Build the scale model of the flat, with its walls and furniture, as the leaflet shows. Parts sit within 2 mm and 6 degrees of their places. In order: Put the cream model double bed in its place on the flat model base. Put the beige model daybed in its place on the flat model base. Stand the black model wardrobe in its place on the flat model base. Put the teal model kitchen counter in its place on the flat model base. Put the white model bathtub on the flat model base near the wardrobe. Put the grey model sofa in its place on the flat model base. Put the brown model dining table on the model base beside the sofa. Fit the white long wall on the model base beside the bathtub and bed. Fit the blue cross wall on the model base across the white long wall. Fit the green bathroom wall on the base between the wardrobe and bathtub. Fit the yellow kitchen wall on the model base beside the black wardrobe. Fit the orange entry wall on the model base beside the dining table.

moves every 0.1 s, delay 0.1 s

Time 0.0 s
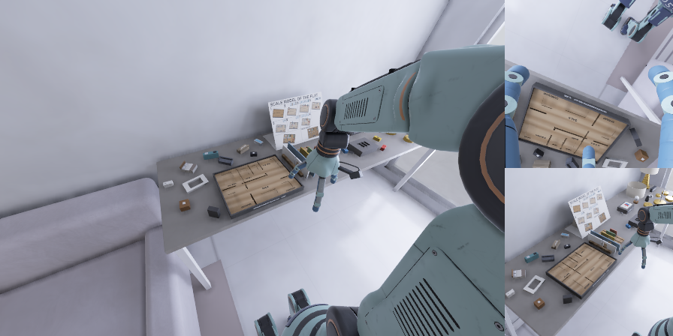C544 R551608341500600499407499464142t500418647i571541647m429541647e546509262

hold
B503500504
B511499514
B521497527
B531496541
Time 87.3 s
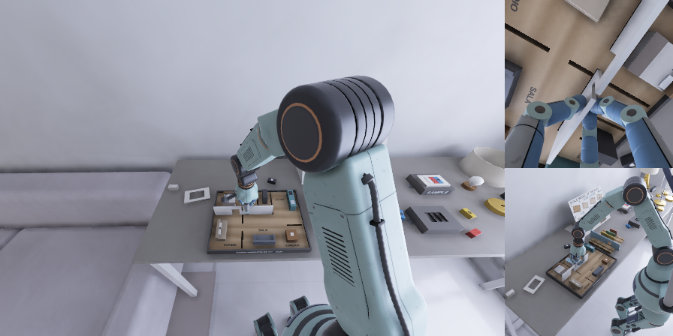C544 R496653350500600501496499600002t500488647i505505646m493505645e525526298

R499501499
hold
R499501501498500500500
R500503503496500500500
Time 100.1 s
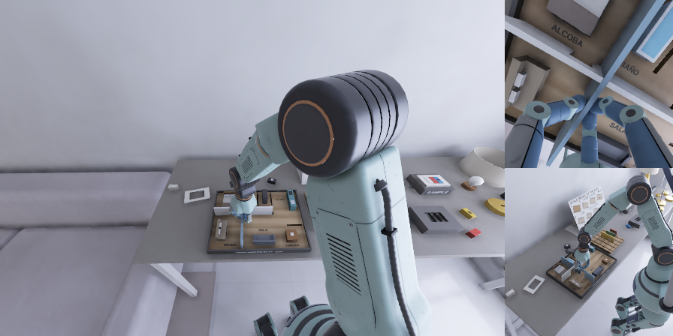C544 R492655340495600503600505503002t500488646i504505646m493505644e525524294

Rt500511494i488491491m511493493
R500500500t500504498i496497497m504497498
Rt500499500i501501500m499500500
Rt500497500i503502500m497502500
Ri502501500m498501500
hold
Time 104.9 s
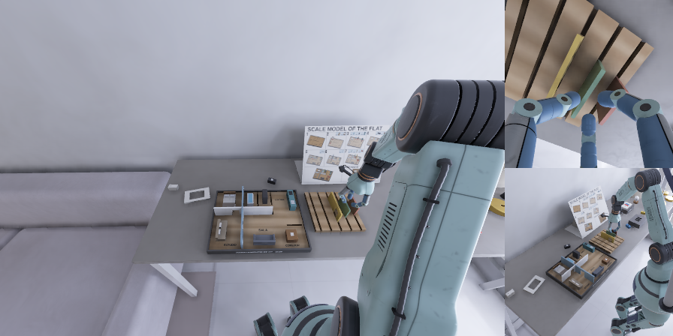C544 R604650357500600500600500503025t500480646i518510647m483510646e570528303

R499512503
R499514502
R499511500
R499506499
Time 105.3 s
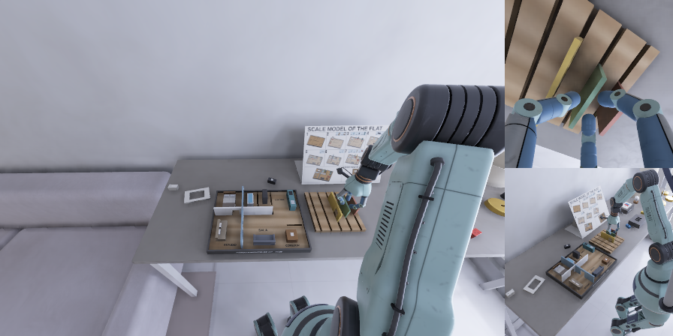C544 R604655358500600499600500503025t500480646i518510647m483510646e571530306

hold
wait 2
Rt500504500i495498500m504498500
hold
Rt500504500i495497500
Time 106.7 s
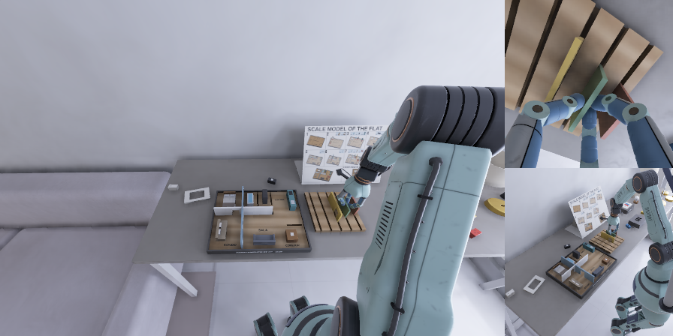C544 R604656358500600500600500503008t500485647i509506647m492505647e571531307

Rt500507497i492495496m507496495
Rt500512495i486492492m512492491
Rt500514493i484490489m515490489
Rm514491490
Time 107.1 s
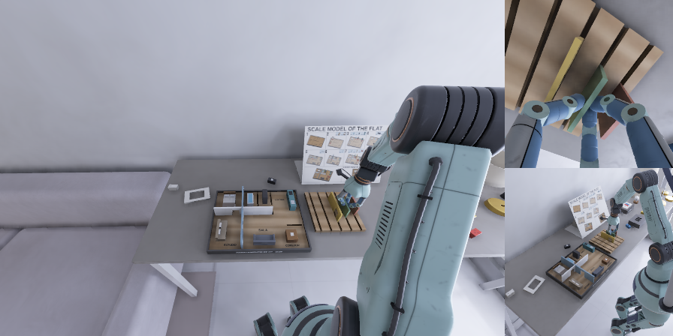C544 R604656358500600500600500503003t500487646i507504646m494504646e571531307

hold
hold
R500490500m514491490
R500478500
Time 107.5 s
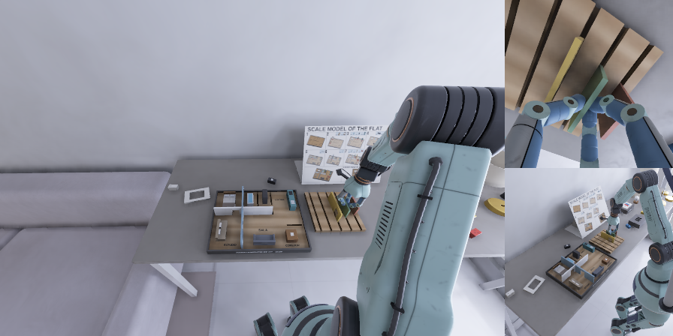C544 R604656358500600500600500503002t500487646i506504645m495504646e571531307

R499466500
R497459500
R490453501
R481455502500501501500
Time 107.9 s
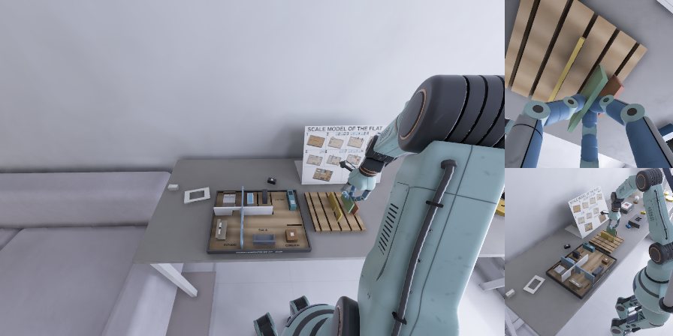C544 R603642358500600500600500503002t500487646i506504645m495504646e567525300

R466471505
R453488506
R448498507
R447500507
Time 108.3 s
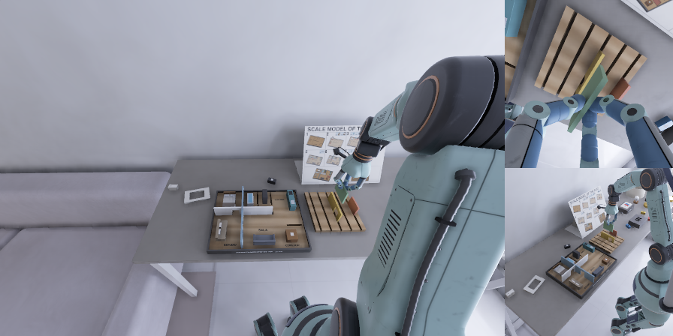C544 R589629360500600500600500502002t500487646i506504645m495504646e559519293

R448500507500500501500
R447500507
R446500507500500502500
R446500507
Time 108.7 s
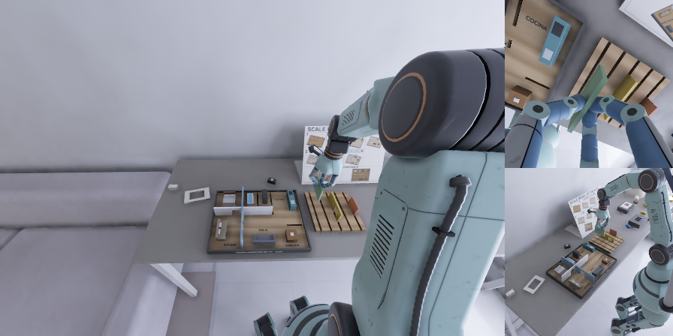C544 R566629363500600500600500502002t500487646i506504645m495504646e551518291

R447500507
R447500507
R447500507
R448500507
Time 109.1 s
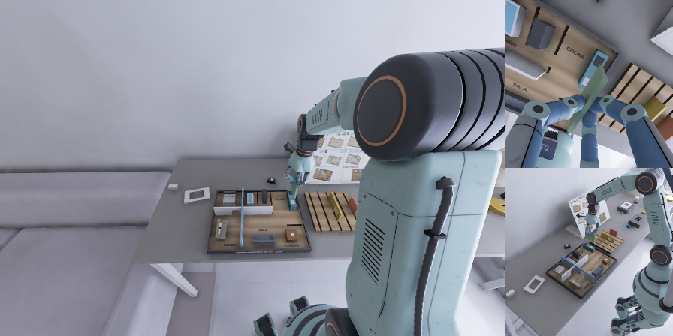C544 R542629365499600499600501502002t500487646i506504645m495504646e545519292

R447500507500500502500
R448503506
R455515505
R466530504
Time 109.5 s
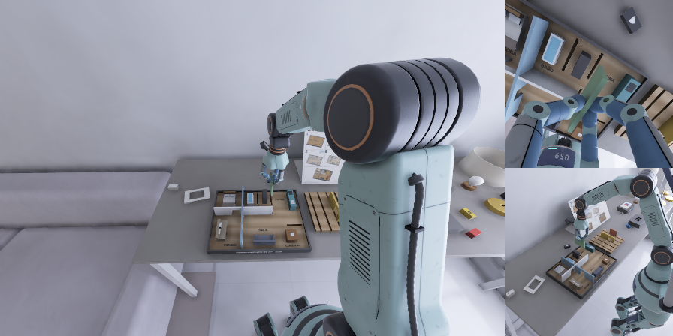C544 R519629368498600499600502502002t500487646i506504645m495504646e537522296

R480538503
R492538502501500501500
R498531501
R500521500
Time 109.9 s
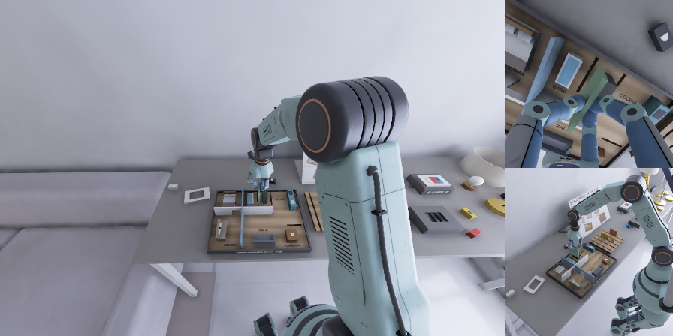C544 R509644369498600499600502502002t500487646i506504645m495504646e532528304

R500511499
hold
hold
hold
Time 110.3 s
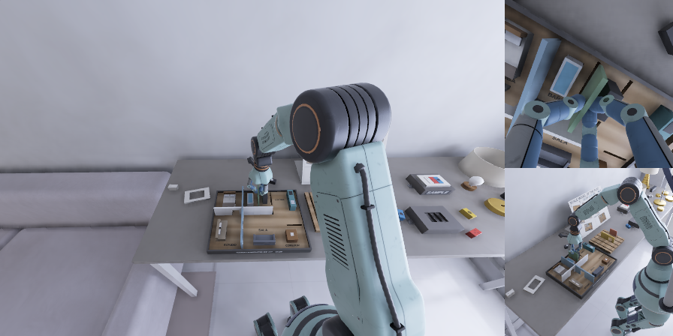C544 R509650369497600500600503502002t500487646i506504645m495504646e531531306

R499503502498499498500
R497507502497499496500
R497507502
R499504500499500499500
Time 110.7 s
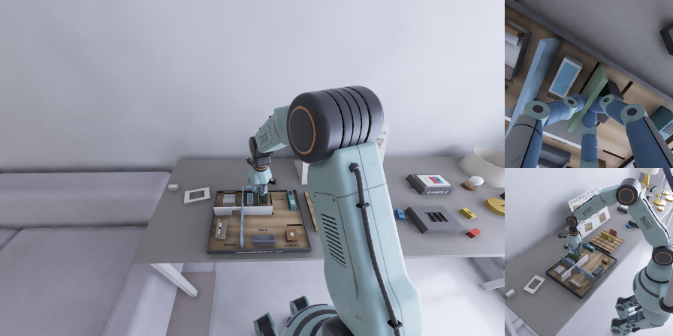C544 R508652370500600498600500502002t500487646i506504645m495504646e529533308

R499501500
R498501501
hold
R500501502500500501500
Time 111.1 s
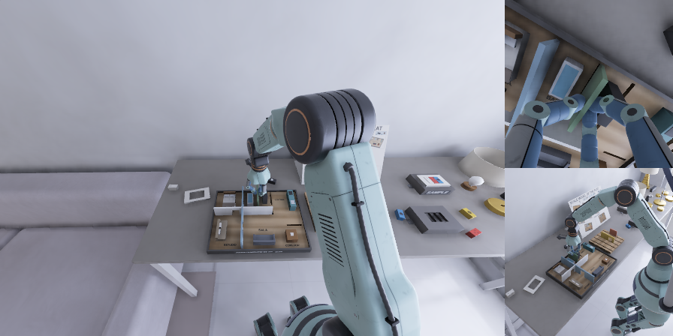C544 R508653370501600497600499502002t500487646i506504645m495504646e529534309

R502503501501500503500
R504504499503500504500
R503506498503500504500
R502506499502500503500
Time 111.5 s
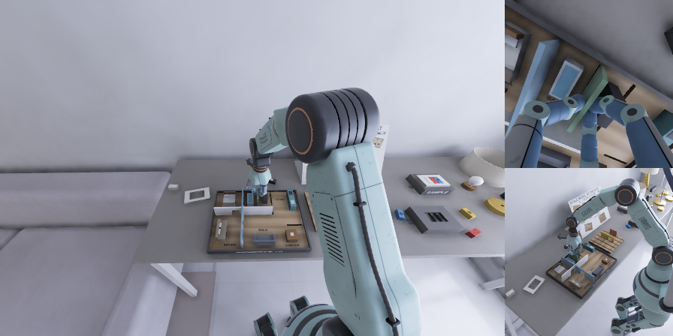C544 R508653370498600499600502503002t500487646i506504645m495504646e530533309

R502505501
R501504502
hold
hold
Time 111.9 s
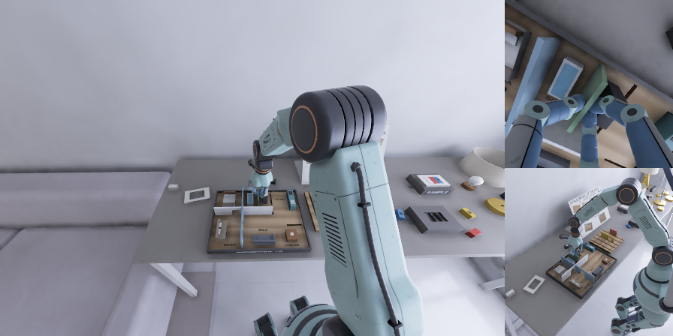C544 R509654369495600500600505503002t500487646i505504645m494504646e531532308

R500499503499500500500
R500495503498500500500
R500494503495499499500
R499494503493499498500
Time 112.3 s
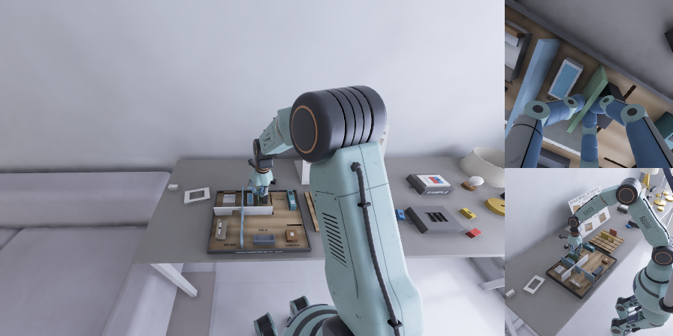C544 R509653369495600499600505503002t500487646i505504645m495504646e531532308

R499496502495500498500
R500498501498500499500
hold
hold
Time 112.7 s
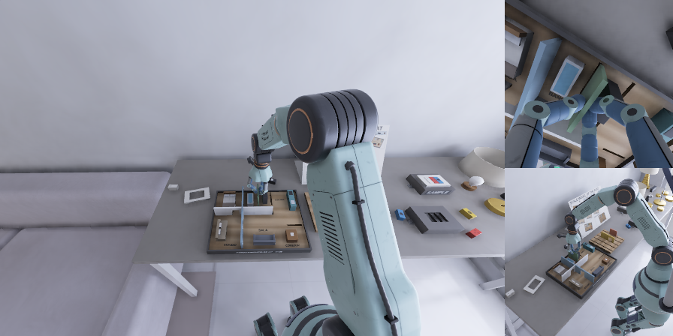C544 R508651370497600492600503503002t500487646i505504645m495504646e530534310

R498503499501500498500
R497505498501500496500
R497504498
R499503500
